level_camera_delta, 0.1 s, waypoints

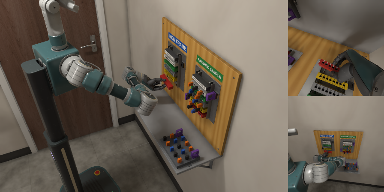R 94 896 1267, 98 -20 -2, 20 97 10, 16, tips 15 30 124, 24 61 125, 7 61 125, -10 43 56, -22 42 51. Base. Camera 1974, -2 62 79, 100 3 0

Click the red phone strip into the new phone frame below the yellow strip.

R511494511484494503486t501510497i500495499m499494497r500500500l501499500 B501500500
